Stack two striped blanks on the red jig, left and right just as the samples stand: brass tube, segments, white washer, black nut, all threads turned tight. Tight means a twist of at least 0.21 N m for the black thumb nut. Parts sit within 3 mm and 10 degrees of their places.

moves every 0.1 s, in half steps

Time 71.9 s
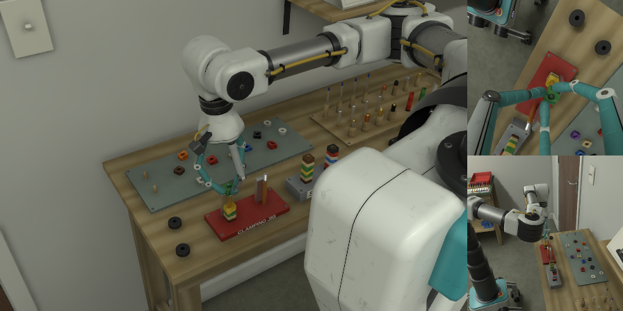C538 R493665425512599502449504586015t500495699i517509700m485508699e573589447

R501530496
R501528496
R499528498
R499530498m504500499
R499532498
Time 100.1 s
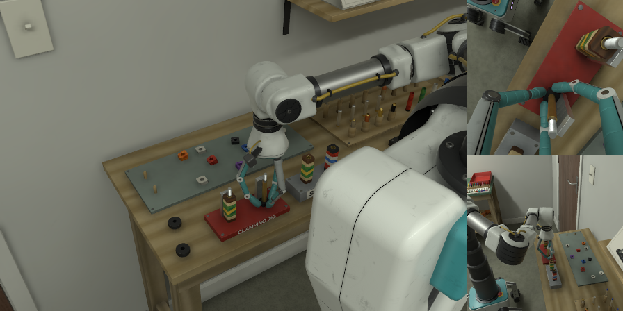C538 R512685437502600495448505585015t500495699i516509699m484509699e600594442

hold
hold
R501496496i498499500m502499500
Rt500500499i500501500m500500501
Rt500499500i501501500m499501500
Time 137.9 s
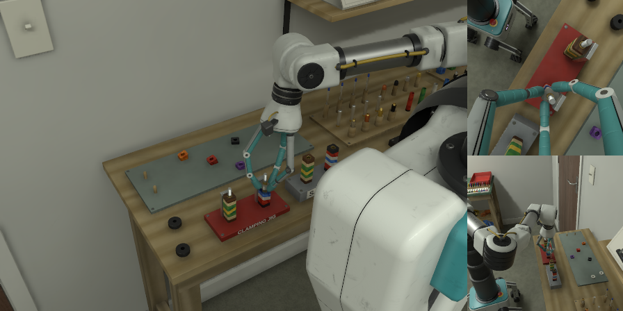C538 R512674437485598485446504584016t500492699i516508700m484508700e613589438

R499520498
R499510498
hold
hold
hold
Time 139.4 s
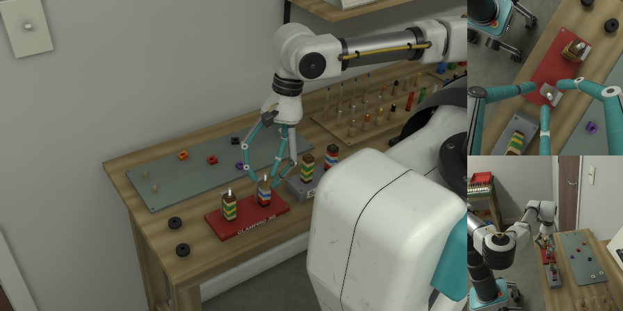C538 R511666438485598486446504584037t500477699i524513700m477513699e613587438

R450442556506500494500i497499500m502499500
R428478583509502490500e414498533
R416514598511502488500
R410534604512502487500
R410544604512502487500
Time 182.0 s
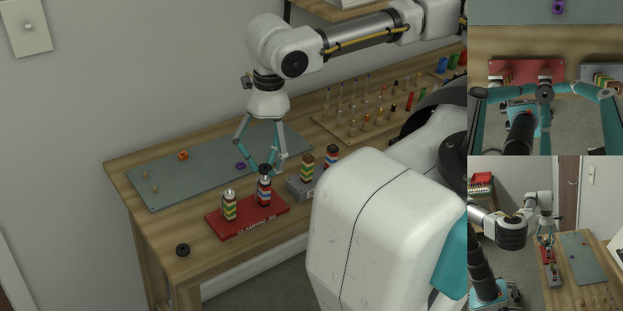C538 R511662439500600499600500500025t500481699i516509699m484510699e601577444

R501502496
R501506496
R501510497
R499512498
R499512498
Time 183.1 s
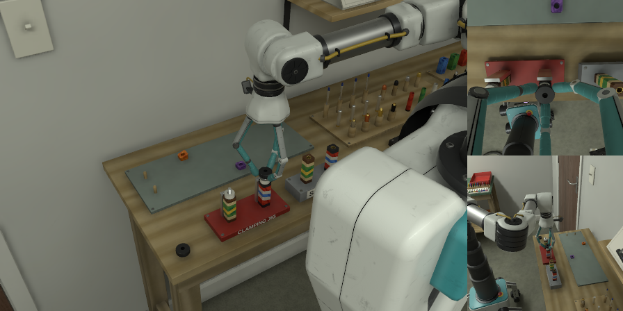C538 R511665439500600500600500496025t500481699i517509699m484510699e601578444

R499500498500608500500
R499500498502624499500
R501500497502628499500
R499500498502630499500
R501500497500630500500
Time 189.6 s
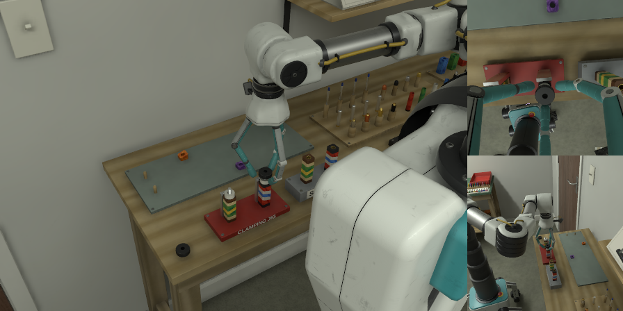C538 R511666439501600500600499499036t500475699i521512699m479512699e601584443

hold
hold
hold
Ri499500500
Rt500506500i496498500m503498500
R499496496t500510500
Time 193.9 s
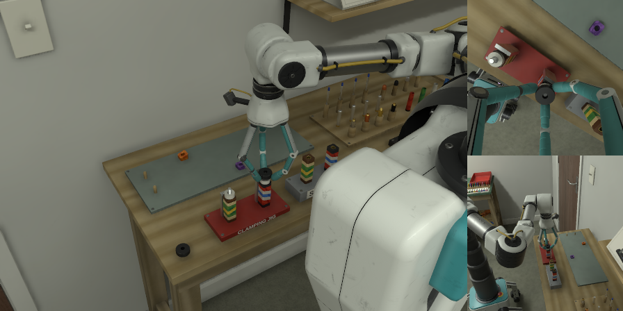C538 R511666439501600500584499555025t500481699i517509699m484509699e602596441

hold
hold
hold
R501498497500450500500t500503500i494498499m504497499
R501498497500400500500t500501500i499500500m501499500
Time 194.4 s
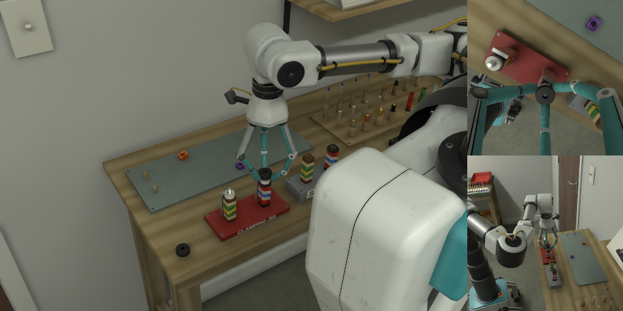C538 R511666439501600500584499555025t500481699i516510699m484509699e601596441

R501498496500360500500t500499500i501500500m500501500
R501498496500344500500t500499500i502500500m499502500e505482502
R499498498500340500500t500498500i502500500
R499496498498338501500t500497500i502500500m498502500
R499498498499338498500t500498500i503501500m498501500
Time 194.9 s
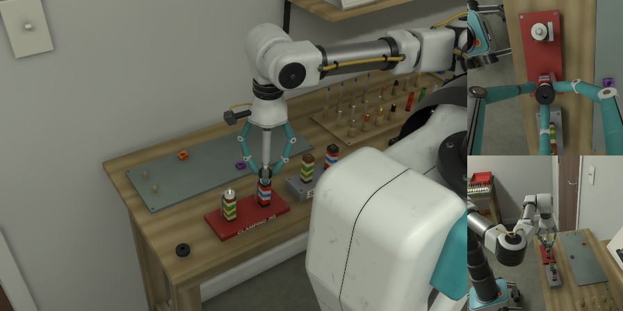C538 R511666439501600501497499600031t500478699i519511700m482511699e602594441

R499496498499336498500t500498500m498501500e501482504
R499498496499336498500i501501500m498501500
R499496496497336499500
R501498496497338499500
R501498497499338498500
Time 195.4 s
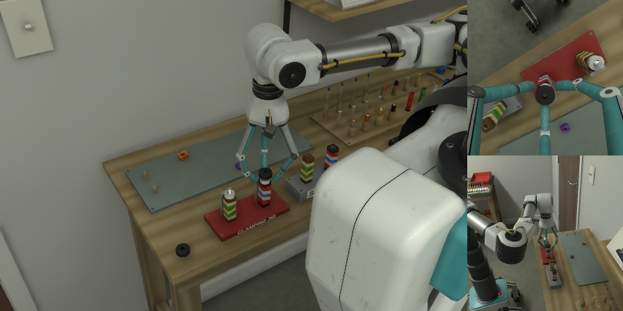C538 R511666439501600500409501541036t500476699i521512700m479512699e601591442

R501498497500338500500e509484501
R499498498500336500500
R499496498498336501500
R499498496499336498500t500499500
R499496498499338498500e501486502
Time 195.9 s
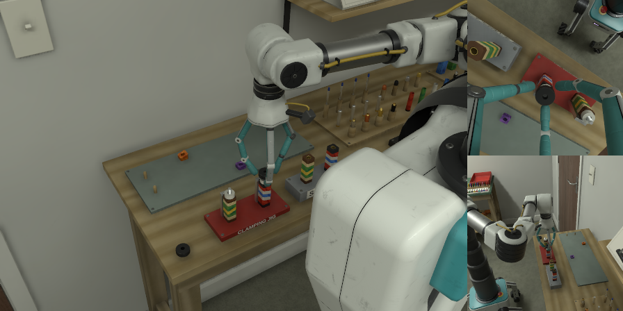C538 R511666439500600500424500435036t500475699i521512700m479512699e602589442

R499498496499338498500
R499498496500338500500
R499498496498336501500
R501498497498336501500e504484501
R501498497499336498500
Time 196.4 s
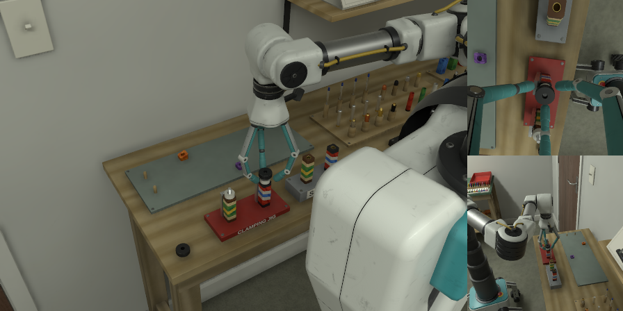C538 R511666439500600500525500403036t500475699i521512700m479512699e601587443

R499496498500338500500
R499496496500338500500
R499498496500338500500
R499498498500344500500e503486501
R499498498500386500500
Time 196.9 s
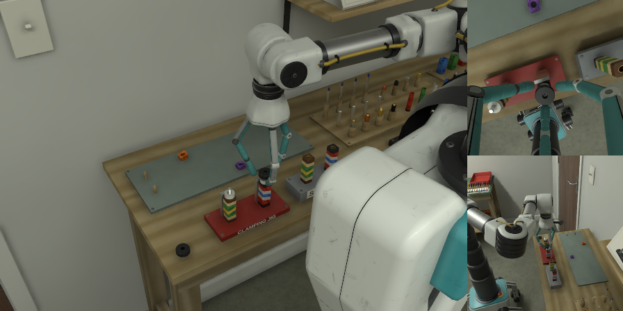C538 R511666439500600500598500479036t500475699i521512700m479512699e601584443

R499496498500434500500
hold
hold
hold
hold
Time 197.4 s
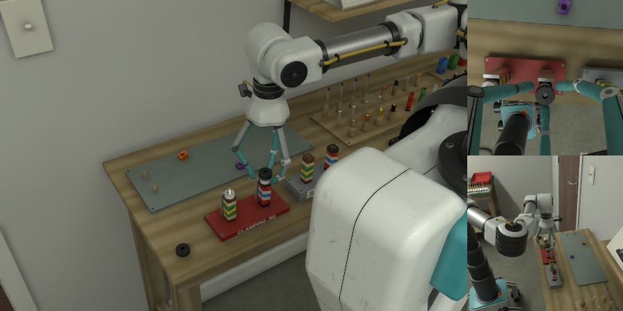C538 R511666439500600500600500508036t500475699i521512700m479512699e601583444

Rt500505500i495497500m504498500
Rt500510500
R501498496t500504500i495497500m504498500
Rt500499500i499500499m504498500
Rt500502500i497498499m501499500
Rt500508498i492495497m505496498
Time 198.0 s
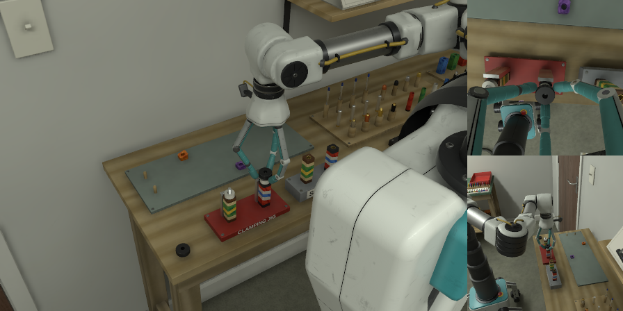C538 R511666439500600500600500508027t500480700i518510700m483510700e601583444

Rt500512497i486492496m511493496
Rm512493496
R501498497500526500500i486493495
R501498497500570500500
R501498497500612500500m510494496
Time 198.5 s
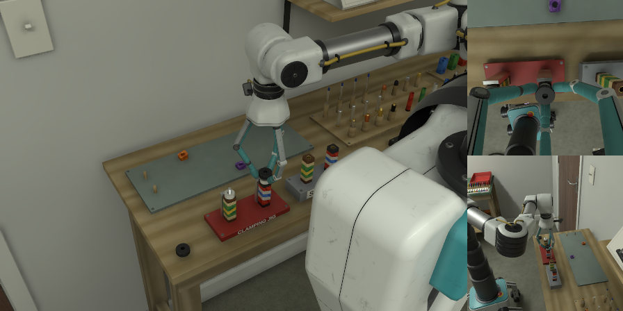C538 R511666439500600500599500488025t500481699i517509699m484510699e601584443

R501498497500636500500
R501498497502646499500
R501498496502650499500e506506498
R499498496502652499500
R499498496500652500500
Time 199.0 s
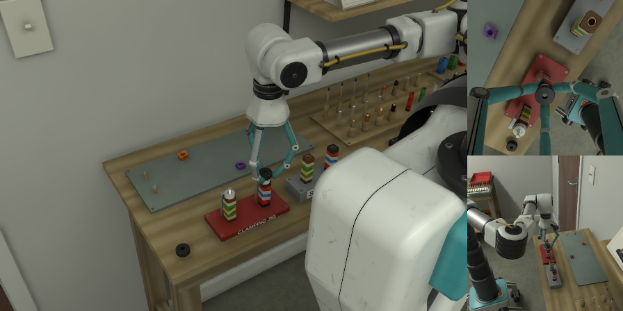C538 R511666439500600500543500410025t500481699i516509699m484510699e601586443

R499498496500652500500
R501498496501652502500
R501498496502650499500i487494496m511494496
R501498496502650499500e508506497
R499498496502652499500
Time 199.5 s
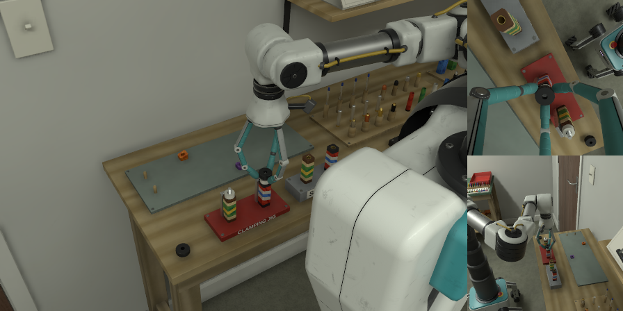C538 R511666439501600500445501417025t500481699i515510699m483510699e602588443

R499498496503652501500
R499498496501652502500
R499498498501652502500
R499498498500652500500e503510497
R499498498500652500500
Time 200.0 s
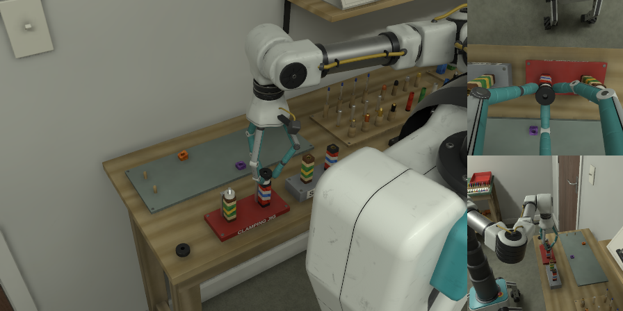C538 R511666439501600500400501506025t500482699i516510699m483510699e602590442

R499498498502652499500
R499498498503650501500m512494496
R499498498503650501500e505508496
R499498498503652501500
R499498498500652500500
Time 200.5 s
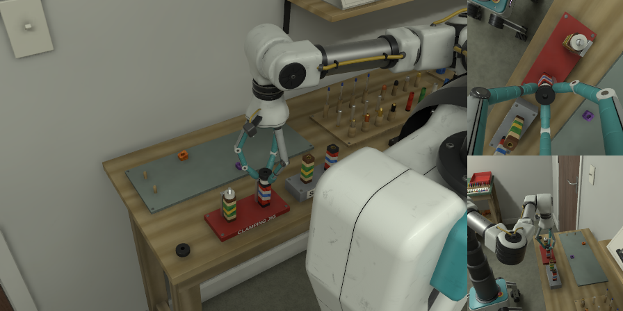C538 R511666439501600501455500589025t500482699i516510699m484510699e601593442

R501498497500652500500
R501498497500652500500e507510495
R501498497502652499500
R501498497502652499500
R501498497502652499500
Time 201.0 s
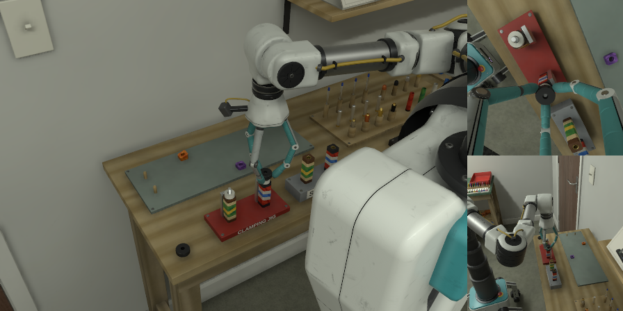C538 R511666439501600500554500584025t500482699i516510699m484510699e601595441

R501498497503626501500
R501498497502582499500
hold
hold
R501498497500504500500t500510497m511495497
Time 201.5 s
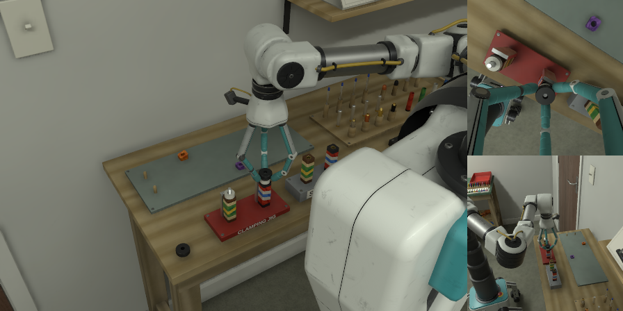C538 R511666439501600500586499551025t500482699i516510699m484510699e601597440

Re506492500
hold
hold
hold
R501498497500450500500t500508498i489496497m508496498
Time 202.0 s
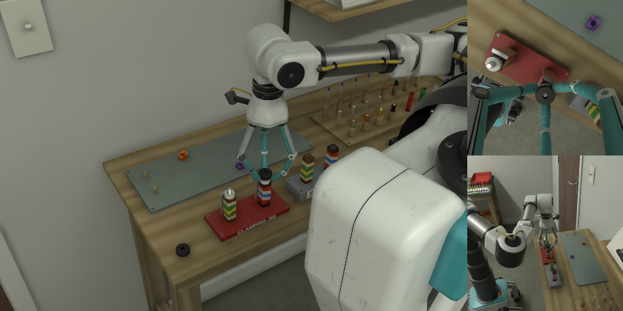C538 R511666439501600500586499551025t500482699i516510699m484510699e602597440

R501498497500400500500t500503499i496499499m503499499
R501498497500358500500t500499500i501500500m500501500
R501498496500342500500t500499500i502500500m500502500e506480504
R501498496499336498500t500498500i503500500m499502500
R499496498499336498500t500498500m498501500
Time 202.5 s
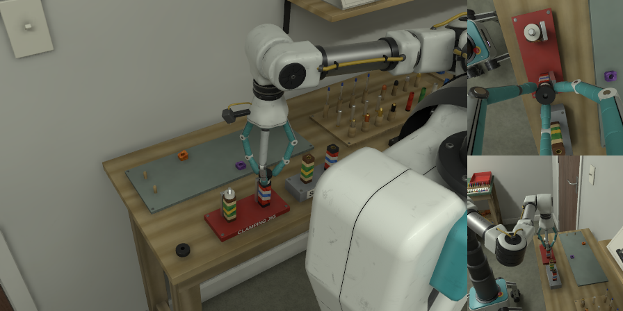C538 R511666439501600501508499600030t500479700i519511700m483512699e602594441

R499498496499338498500t500496500i503501500m497501500
R499498496497338499500m497501500
R499498496498338501500
R499496498498336501500e507482502
R499498498500336500500m499500500
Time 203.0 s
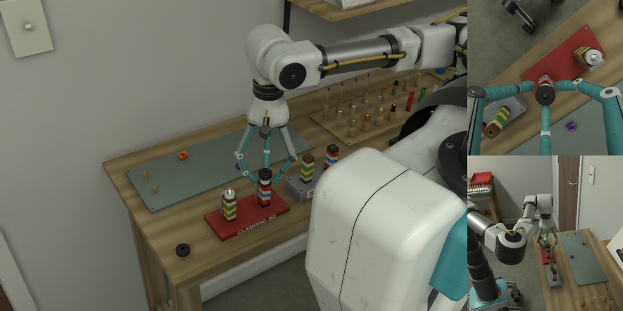C538 R511666439500600500414500551036t500475700i521512700m479513699e602592442

R499496498499336498500
R499498496499336498500
R499496496499338498500e503484503
R499498496500338500500
R501498497500338500500
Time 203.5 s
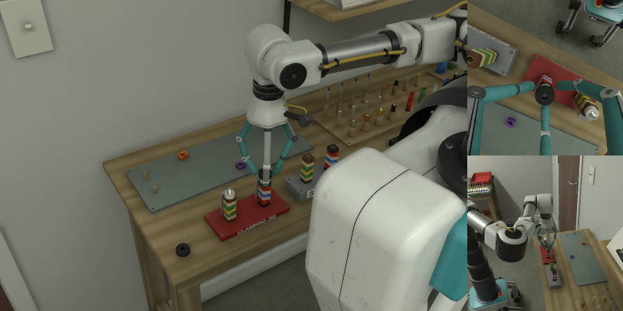C538 R511666439500600501417501445036t500475700i521513700m479513699e601589442

R501498497500336500500
R501498497499336498500
R499498496499336498500e501486502
R499496496499338498500
R499496496499338498500
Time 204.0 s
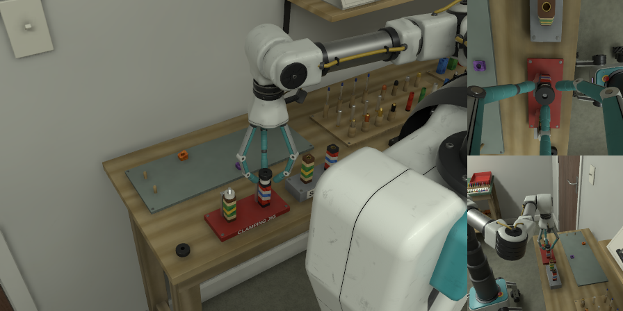C538 R511666439501600501514500401036t500475700i521513700m479513699e601587443

R501498497497338499500
R499498498498336501500e503484501
R499498498498336501500
R499498498500336500500
R499496498500346500500
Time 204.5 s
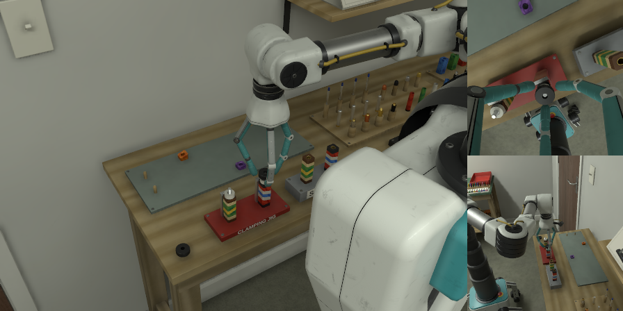C538 R511666439501600500595499470036t500475700i521513700m479513699e601584443

R501498497500386500500
hold
hold
hold
R499496496
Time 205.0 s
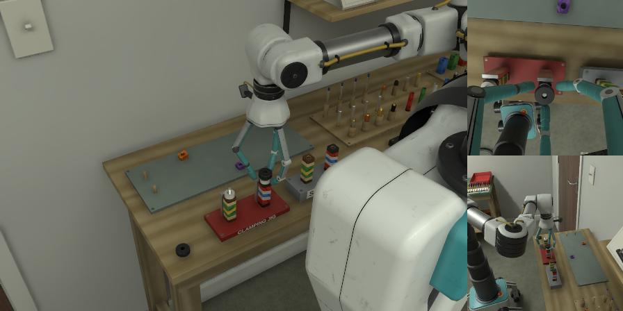C538 R511666439500600500600500508036t500475700i521513700m479513699e601584443

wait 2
Rt500503500i497498500m502498500
Rt500505500i495497500m504497500
Rt500505500i495497500
Rt500505500i495497500m504498500
Rt500500499i499499499m504498500
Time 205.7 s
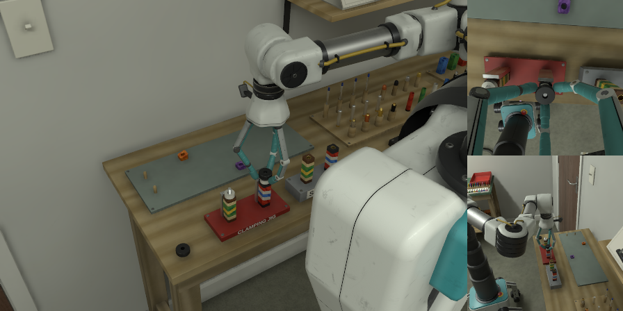C538 R511666439500600500600500508027t500479699i517510700m483510700e601584443

Rt500502499i497498499m501500500
Rt500506498i492495497m506497498
Rt500509498i489494497m508495497
R499498498500506500500
R499498498500546500500i491494497
R499498496500590500500
R501498496502626499500e506504498
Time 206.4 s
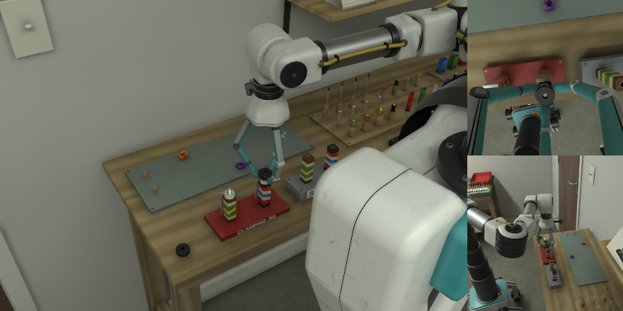C538 R511666439500600500598500480025t500481699i517509700m484510699e601584443

R501498497502642499500
R501498497502648499500
R499498498502652499500
R499498498503652501500
R501498497503652501500i489495497m508494497e509506497
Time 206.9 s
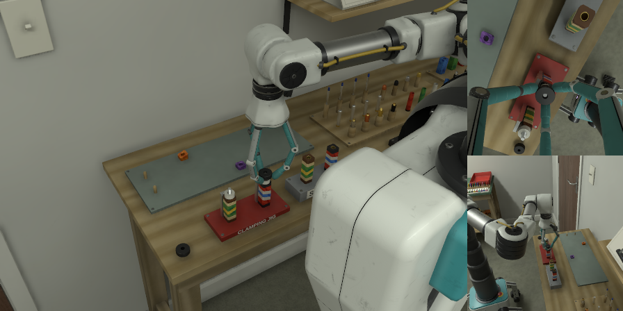C538 R511666439500600500534500406025t500481699i517509700m484510699e601586443

R501498497501652502500
R501498497500652500500
R499498496500652500500
R499498496500652500500
R501498496502652499500i490494496m509493497e503510497
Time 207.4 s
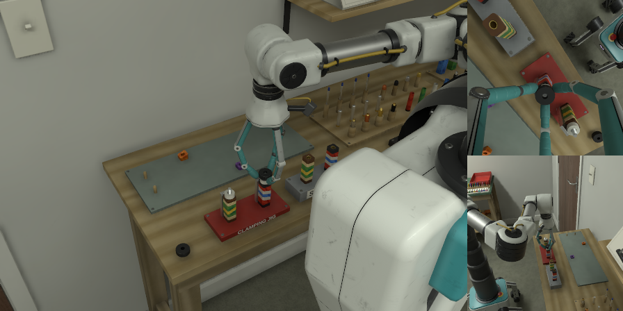C538 R511666439500600500436500423025t500481699i516510700m484510699e601588443

R501498496503652501500i491494497m508494497
R501498496502650499500
R501498497503650501500i490494497
R499498498501650502500t500508498i489494496m510493496e505508496
R501498497501652502500t500507499i490494497m509493497
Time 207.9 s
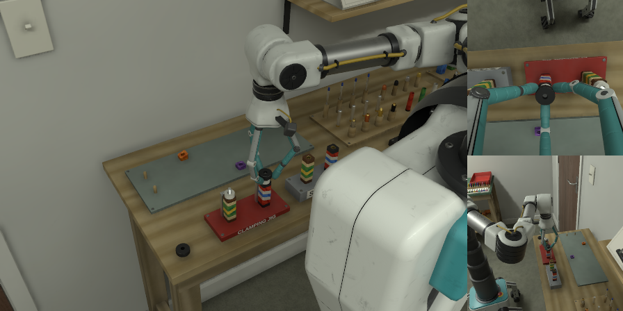C538 R511666439501600501401500516024t500481699i516510700m484510699e602591442

R499498498500652500500t500508498i489493496m510493496
R499498496500652500500t500509497i487493495m511492496
R499498496502652499500t500506498i490495497m507494497e501512497
R501498496503652501500
R501498497503652501500t500507498m508493497
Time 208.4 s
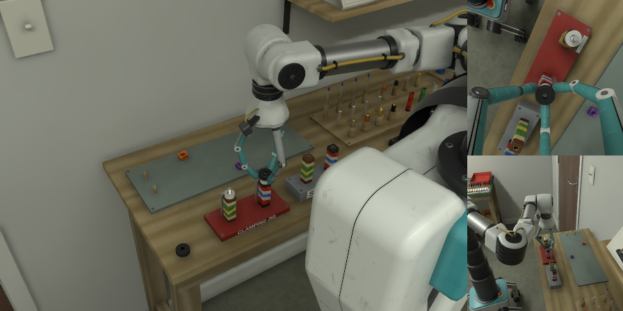C538 R511667439501600501464500593025t500481699i516510700m484510699e601593442

R501498497501652502500t500506498m508494497e507508495
R501498497500652500500
R499498498500652500500
R499498496502652499500
R501498496502644499500
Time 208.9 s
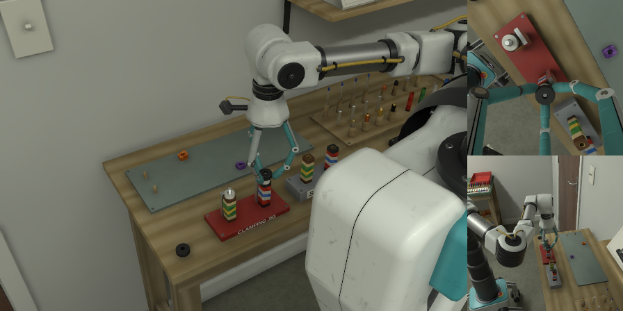C538 R511667439501600500563499578025t500481699i516509700m484510699e601596441

R501498496502604499500
R499498496500560500500m507494498
hold
Rt500508498i488495496m508493497
Rt500507498i490495496m507493497
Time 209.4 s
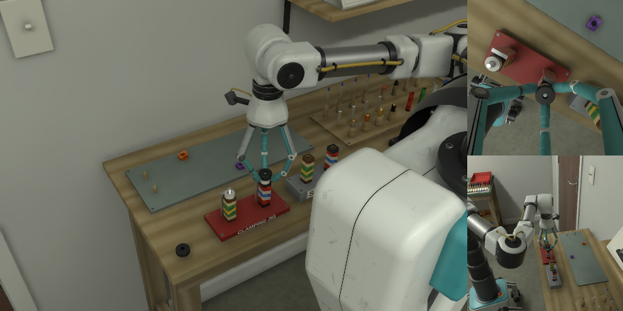C538 R511667439501600500586499551025t500481699i516510700m484509699e601597440

hold
R501498496502474499500t500503500i495497499m504497499e509488501
R501498496500426500500t500499500i500500501m500501500
R501496497500380500500i501500500m499501500
R499498498500352500500t500499500i501500500m499501500
